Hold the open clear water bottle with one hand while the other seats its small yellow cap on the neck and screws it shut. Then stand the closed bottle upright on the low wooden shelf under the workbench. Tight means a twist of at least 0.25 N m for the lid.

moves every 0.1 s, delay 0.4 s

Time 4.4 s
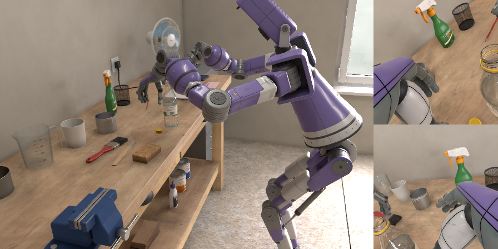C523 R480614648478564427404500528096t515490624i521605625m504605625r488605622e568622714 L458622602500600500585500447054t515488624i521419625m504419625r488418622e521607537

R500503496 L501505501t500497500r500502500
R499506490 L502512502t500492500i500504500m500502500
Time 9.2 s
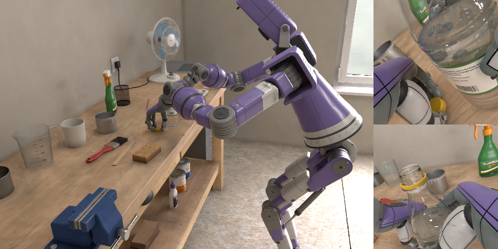C523 R475635622479564427404500527054t516512624i521580625m504583625r487580621e561633696 L462655606500600500585500448023t516470623i522434625m503431625r488438622e526621534

L499441500500494500500t501480494
Rt500534492i500481497m501488498 L500442500500494500500e487473513
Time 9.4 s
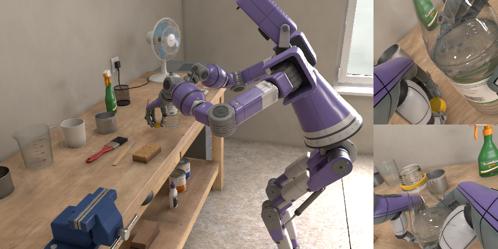C523 R475635622479564427404500527054t516512624i521580625m504583625r487580621e561633696 L462646606500600500587500450022t516470623i521434625m503431625r488438622e525618535

L501442500500494499500e488470513
L503446503499493500500t501482494i499511497m501508498
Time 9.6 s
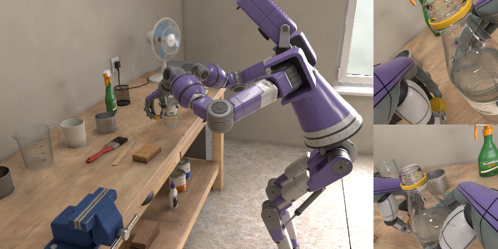C523 R475635622479564427404500527054t516512624i521580625m504583625r487580621e561633696 L462635606500600500588500453022t516470623i521434625m503431625r488438622e522614536

L508452511499490500500
L514462520499488500500t501483494
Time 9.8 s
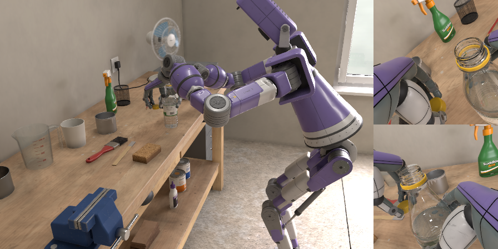C523 R475635622479564427404500528054t516512624i521580625m504583625r487580621e561633696 L462626606500600500590500456022t516470624i521434625m503431625r488438622e521611537

L520474528500487500500t501483495
L522485531500488500500t501484495m501507498e493482522
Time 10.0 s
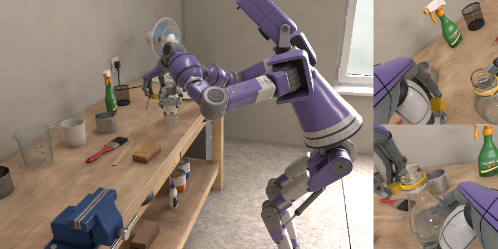C523 R475635622479564427404500528054t516512624i521580625m504583625r487580621e561633696 L462614606500600501592500460023t516470624i521434625m503431625r488438622e519605540

L521494529500491500500e496482515
L517499522500495500500e498484510
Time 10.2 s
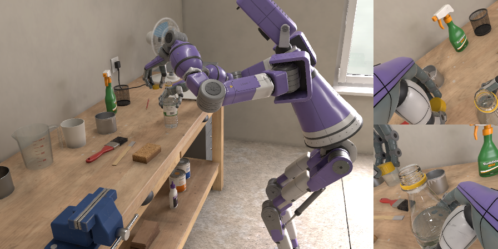C523 R475635622479564427404500528054t515512624i521580625m504583625r487580621e561633696 L465603610500600500595500469023t516470624i521434625m504431625r488438622e515598547

L512502516e499490506
L506502508e499495504
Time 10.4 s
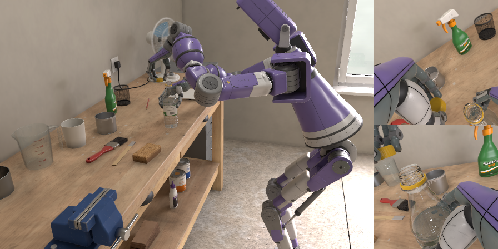C523 R475635622479564427404500528054t515512624i521580625m504583625r487580621e561633696 L469600616500600500598500478023t516470624i521434625m504431625r488438622e514594552

Le500498500
L501500501
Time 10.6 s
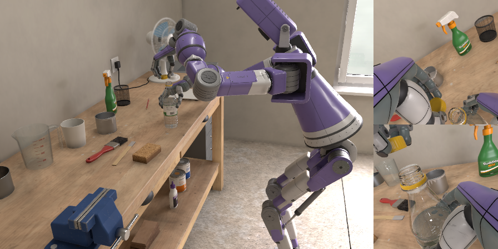C523 R475635622479564427404500528054t515512624i521580625m504583625r487580621e561633696 L472599620500600500598500482023t516470624i521434625m504431626r488438622e513592553

hold
hold
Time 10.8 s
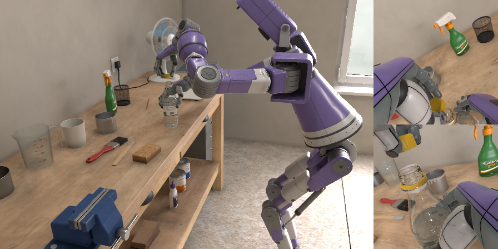C523 R475635622479564426404500528054t515512624i521580625m504583625r487580621e561633696 L474600623500600500598500483023t516470624i521434625m504431626r488438622e513590555

hold
hold
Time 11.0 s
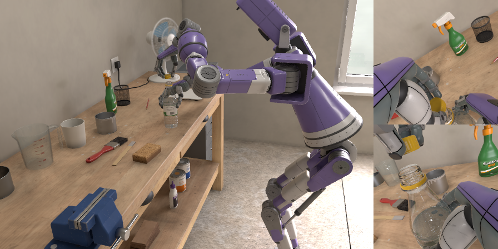C523 R475635622479564427404500528054t515512624i521580625m504583625r487580621e561633696 L475600623500600500598500482023t516470624i521434625m504431626r488438622e513589555

L500501499
L501503498e501499496
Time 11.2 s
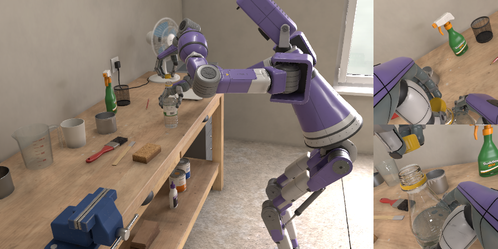C523 R475635622479564426404500528054t515512624i521580625m504583625r487580621e561633696 L475600623500600500598500482023t516470624i521434625m504431626r488438622e513589555

L502505497e502496493
L502505497e502494494
